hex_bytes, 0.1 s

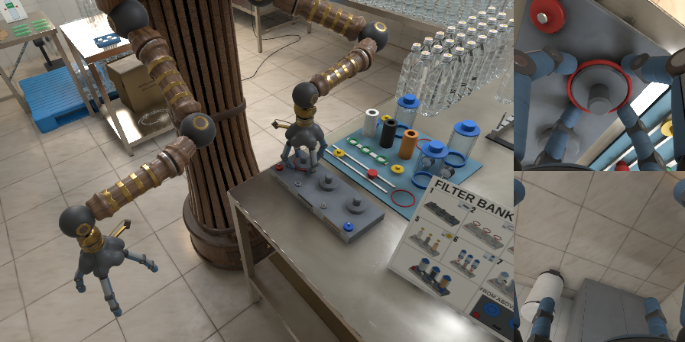R -505 931 532, 0 100 0, 27 0 -96, 195, tips 0 -110 179, 109 0 179, 0 109 179, -109 0 179. L 104 868 940, 0 100 -1, -35 1 94, 75, tips 0 47 179, 47 0 179, 0 -47 179, -47 0 179. Base. Camera 924, -6 69 72, 100 8 0

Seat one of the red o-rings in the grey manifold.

8008008008008008000008008008008008008008008008008008008007F680479A80080080097780080E80080F8008008007F38007F2802800800800800
